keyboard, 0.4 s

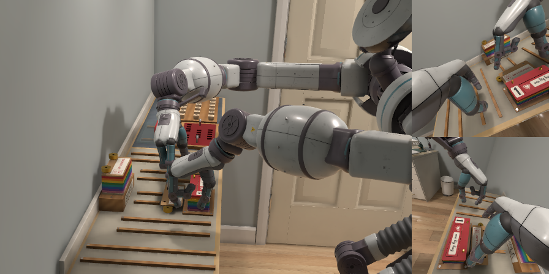R -50 587 1309, 25 96 -9, -32 -1 -95, 81, tips 22 -11 153, 22 126 154, 9 54 93. L -15 603 1156, 0 99 14, 100 0 -4, 22, tips 22 -29 153, 23 -87 155, 9 -54 93. Base. Camera 681, 2 35 94, 100 -4 0

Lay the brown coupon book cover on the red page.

R> a9 f8 w1 q13 l1
